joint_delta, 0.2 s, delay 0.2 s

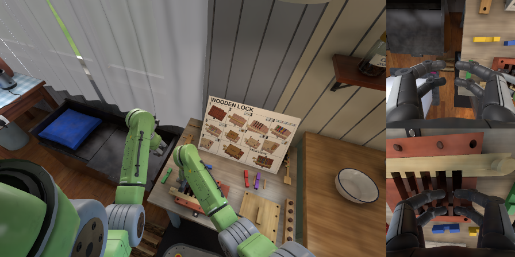R joints -44 22 -3 77 134 124 98, 411 101 849, -1 -8 -100, 13 99 -8, 14, tips 18 -16 130, 18 14 130, -18 14 130, -18 -15 130. L joints 14 -24 67 64 41 -120 110, 487 298 959, 16 4 -99, -11 -99 -6, 15, tips 18 15 131, 18 -16 130, -18 -16 131, -18 16 131. Torso joints 820. Base. Camera 106 20 1660, 61 15 -78, 24 -97 0

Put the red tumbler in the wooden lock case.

R545441536586492553409508t500497500i500505501m500505500r500496500 L499499501501500499501499t500500500i500500500m500500500r500500500 B500500500
